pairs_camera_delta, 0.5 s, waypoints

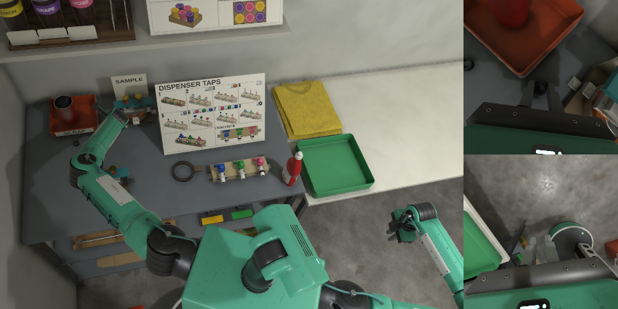R 594 301 1399, -10 52 85, 2 85 -52, 17. L -569 -128 1705, -49 7 87, 67 -60 43, 25. Base. Camera 1453, 10 -52 -85

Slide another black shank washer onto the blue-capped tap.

R: position x=+0 y=+0 z=+0 | L: position x=+2 y=-6 z=-11 rotation rx=-0.3 ry=+0.2 rz=+0.5 grip=-10
